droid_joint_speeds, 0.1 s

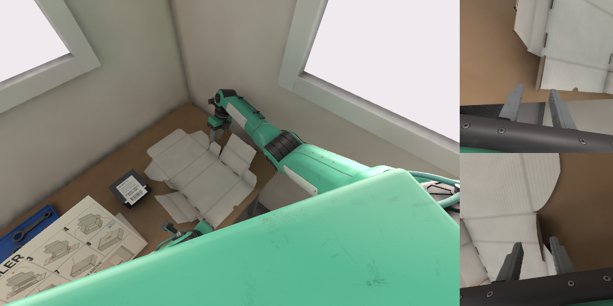R joints 46 5 -25 38 41 -87 -18, 694 -146 897, -17 32 -93, 42 -83 -37, 40. L joints 13 29 -78 118 -3 -77 111, 310 18 896, 40 -20 -90, 41 -83 37, 39. Torso joints 876. Base. Camera 122 -22 1654, 52 -18 -84, -32 -95 0

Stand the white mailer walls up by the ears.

[0.00, -0.05, -0.05, -0.13, -0.07, 0.18, -0.03, 0.63, -0.01, -0.04, 0.02, -0.20, -0.01, 0.22, 0.00, 0.64, -0.002, 0.000, 0.000, 0.00]
